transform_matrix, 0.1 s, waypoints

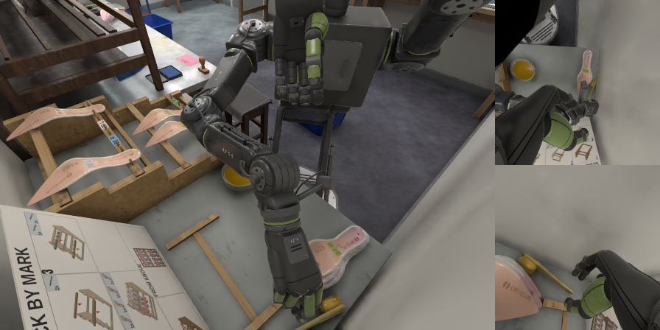R 671 -39 906, 23 -6 -97, 81 56 16, 40, tips 15 19 125, 24 74 126, 6 74 125, -9 40 66, -21 39 60. L 490 -59 1209, 92 14 -36, 37 -14 92, 24, tips 15 -27 124, 22 -67 126, 4 -66 126, -12 -67 122, -28 -70 110. Base. Camera 804 -90 1387, -65 -13 -75, -19 98 -1
right matrix: -0.533 0.814 0.230 0.671 0.827 0.558 -0.061 -0.039 -0.178 0.158 -0.971 0.906; gripper: 0.040; thumb: 0.015 0.019 0.125; index: 0.024 0.074 0.126; middle: 0.006 0.074 0.125; ring: -0.009 0.040 0.066; little: -0.021 0.039 0.060
left matrix: -0.076 0.374 0.924 0.490 0.980 -0.142 0.138 -0.059 0.183 0.916 -0.356 1.209; gripper: 0.024; thumb: 0.015 -0.027 0.124; index: 0.022 -0.067 0.126; middle: 0.004 -0.066 0.126; ring: -0.012 -0.067 0.122; little: -0.028 -0.070 0.110
base: 0.000 0.000 0.000

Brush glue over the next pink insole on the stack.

right matrix: -0.533 0.814 0.231 0.671 0.827 0.558 -0.060 -0.038 -0.178 0.159 -0.971 0.905; little: -0.021 0.039 0.059
left index: 0.021 -0.067 0.126
